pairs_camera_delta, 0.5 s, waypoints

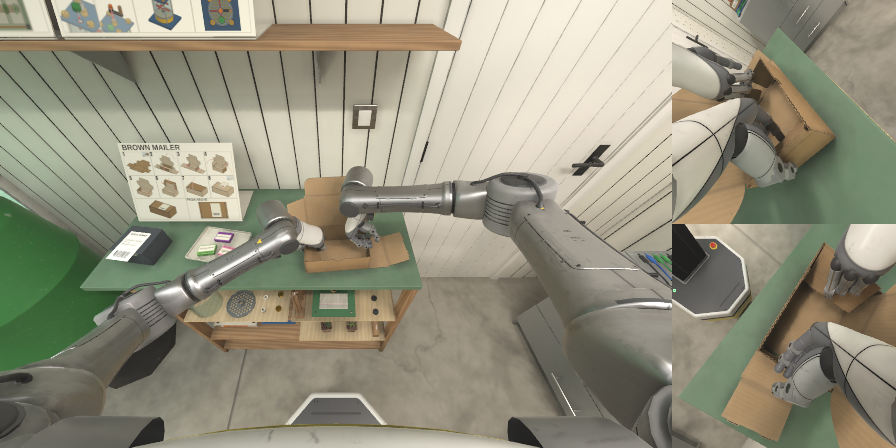R 122 57 770, 69 49 53, -72 49 49, 14, tips 16 35 134, 25 65 135, 7 66 135, -12 67 132. L -93 87 792, -20 41 89, -98 -3 -20, 21, tips 15 -30 134, 15 -86 135, 7 -47 80, -11 -44 71. Base. Head 0 48. Camera 696, 0 -67 -74

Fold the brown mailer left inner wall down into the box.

R: position x=+1 y=+4 z=+3 rotation rx=-0.4 ry=+0.3 rz=-0.3 grip=+6 thumb thumb_x=+0 thumb_y=+0 thumb_z=+0 index index_x=+2 index_y=+12 index_z=+2 ring ring_x=+0 ring_y=+5 ring_z=+2 | L: position x=-6 y=+4 z=+6 rotation rx=+0.0 ry=-0.2 rz=-0.2 grip=-16 thumb thumb_x=+0 thumb_y=-6 thumb_z=-1 index index_x=+1 index_y=+8 index_z=+0 middle middle_x=+0 middle_y=+0 middle_z=-3 ring ring_x=+0 ring_y=+0 ring_z=-3 | base forward=+0 left=+0 turn_left=+0.0
